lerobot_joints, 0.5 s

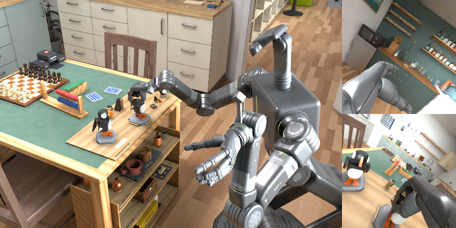R joints 50 29 -14 105 0 -94 42, 621 -352 432, 30 -13 -94, 78 -53 33, 16, tips 15 25 124, 15 67 125, 7 45 63, -10 42 56, -22 42 51. L joints 65 31 9 131 -11 -108 84, 482 456 728, 97 10 -22, 8 -99 -13, 96, tips 15 12 123, 21 -106 124, 4 -106 125, -13 -107 122, -28 -104 102. Torso joints 174. Base. Camera 627 1133 1295, -11 -84 -53, -99 12 1
{"right_j1.pos": 49.9, "right_j2.pos": 28.7, "right_j3.pos": -13.8, "right_j4.pos": 105.4, "right_j5.pos": 0.4, "right_j6.pos": -93.6, "right_j7.pos": 41.7, "right_grip.pos": 16, "right_thumb_x.pos": 15.0, "right_thumb_y.pos": 25.1, "right_thumb_z.pos": 124.0, "right_index_x.pos": 14.7, "right_index_y.pos": 66.9, "right_index_z.pos": 125.1, "right_middle_x.pos": 6.7, "right_middle_y.pos": 44.8, "right_middle_z.pos": 62.9, "right_ring_x.pos": -10.3, "right_ring_y.pos": 41.9, "right_ring_z.pos": 56.2, "right_little_x.pos": -22.1, "right_little_y.pos": 42.1, "right_little_z.pos": 50.9, "left_j1.pos": 64.5, "left_j2.pos": 31.2, "left_j3.pos": 9.0, "left_j4.pos": 130.6, "left_j5.pos": -11.3, "left_j6.pos": -107.5, "left_j7.pos": 83.8, "left_grip.pos": 100, "left_thumb_x.pos": 15.1, "left_thumb_y.pos": 12.1, "left_thumb_z.pos": 123.1, "left_index_x.pos": 21.1, "left_index_y.pos": -105.8, "left_index_z.pos": 124.2, "left_middle_x.pos": 4.0, "left_middle_y.pos": -106.3, "left_middle_z.pos": 125.3, "left_ring_x.pos": -12.5, "left_ring_y.pos": -106.8, "left_ring_z.pos": 121.6, "left_little_x.pos": -28.2, "left_little_y.pos": -104.5, "left_little_z.pos": 102.2, "t1.pos": 173.6, "forward.pos": 0.0, "left.pos": 0.0, "turn_left.pos": 0.0}

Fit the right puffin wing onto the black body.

{"right_j1.pos": 48.5, "right_j2.pos": 29.8, "right_j3.pos": -15.0, "right_j4.pos": 106.4, "right_j5.pos": -1.3, "right_j6.pos": -91.8, "right_j7.pos": 43.4, "right_grip.pos": 1, "right_thumb_x.pos": 16.0, "right_thumb_y.pos": 41.0, "right_thumb_z.pos": 119.8, "right_index_x.pos": 17.0, "right_index_y.pos": 50.0, "right_index_z.pos": 119.7, "right_middle_x.pos": 6.7, "right_middle_y.pos": 44.9, "right_middle_z.pos": 62.8, "right_ring_x.pos": -10.5, "right_ring_y.pos": 42.1, "right_ring_z.pos": 56.1, "right_little_x.pos": -21.7, "right_little_y.pos": 42.1, "right_little_z.pos": 50.7, "left_j1.pos": 64.6, "left_j2.pos": 31.2, "left_j3.pos": 9.0, "left_j4.pos": 130.6, "left_j5.pos": -11.3, "left_j6.pos": -107.6, "left_j7.pos": 83.8, "left_grip.pos": 100, "left_thumb_x.pos": 15.1, "left_thumb_y.pos": 12.1, "left_thumb_z.pos": 123.1, "left_index_x.pos": 21.1, "left_index_y.pos": -105.8, "left_index_z.pos": 124.2, "left_middle_x.pos": 4.0, "left_middle_y.pos": -106.3, "left_middle_z.pos": 125.3, "left_ring_x.pos": -12.5, "left_ring_y.pos": -106.8, "left_ring_z.pos": 121.6, "left_little_x.pos": -28.2, "left_little_y.pos": -104.5, "left_little_z.pos": 102.2, "t1.pos": 173.6, "forward.pos": 0.0, "left.pos": -0.1, "turn_left.pos": 0.0}
